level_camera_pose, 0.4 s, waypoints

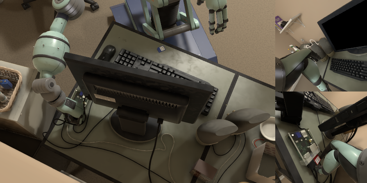R -266 1219 338, -19 91 -36, 98 15 -13, 14, tips 15 26 124, 16 68 125, 6 43 74, -10 40 66. L 210 911 604, 0 100 0, -33 0 94, 96, tips 15 12 123, 21 -106 124, 4 -106 125, -13 -107 122. Camera 1240, -2 94 35, 100 2 0
R433805335481591464598515487014t500500500i500500500m500500500r500500500 L553728401500600500467500594096t500500500i500500500m500500500r500500500

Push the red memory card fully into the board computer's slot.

R434805335481592465598516488015t500499500i500501500m499500500 L552728401
